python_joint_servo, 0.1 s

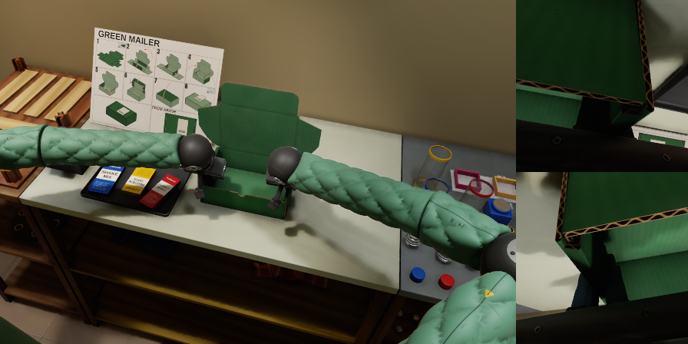R joints 114 37 -117 109 -107 63 -108, 843 -127 47, 52 -1 -85, -6 100 -5, 9. L joints 97 39 -97 109 65 -77 77, 831 102 24, 50 2 -86, -4 100 -1, 10. Torso joints 461. Base. Camera 45 -240 896, 68 18 -71, 29 -96 4
right.servo_j([1.998, 0.651, -2.040, 1.894, -1.871, 1.105, -1.878])
right.gripper.move(0.009)
left.servo_j([1.694, 0.679, -1.689, 1.905, 1.129, -1.349, 1.339])
left.gripper.move(0.010)
torso.move(0.461)
base.move(0.000, 0.000, 0.000)

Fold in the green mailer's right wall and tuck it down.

right.servo_j([1.982, 0.660, -2.046, 1.892, -1.877, 1.073, -1.846])
left.servo_j([1.689, 0.677, -1.696, 1.906, 1.107, -1.342, 1.345])
left.gripper.move(0.009)
